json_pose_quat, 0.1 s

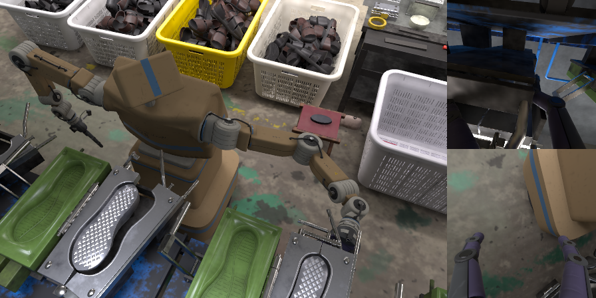R 82 -436 363, -12 30 -95, 35 91 24, 126, tips 0 -74 146, 0 74 147. L 435 736 759, 99 -10 13, 12 98 -16, 97, tips 0 4 143, 0 -110 122. Camera 816 571 1694, -56 -23 -80, -39 92 0
{"right": {"position": [0.082, -0.436, 0.363], "rotation": [0.086, -0.168, -0.972, -0.137], "gripper": 0.126, "thumb": [0.000, -0.074, 0.146], "index": [0.000, 0.074, 0.147]}, "left": {"position": [0.435, 0.736, 0.759], "rotation": [0.745, -0.019, 0.660, -0.101], "gripper": 0.097, "thumb": [0.000, 0.004, 0.143], "index": [0.000, -0.110, 0.122]}}

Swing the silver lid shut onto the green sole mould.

{"left": {"position": [0.437, 0.738, 0.775], "rotation": [0.755, 0.050, 0.654, -0.015], "gripper": 0.081, "thumb": [0.000, 0.003, 0.142], "index": [0.000, -0.100, 0.131]}}
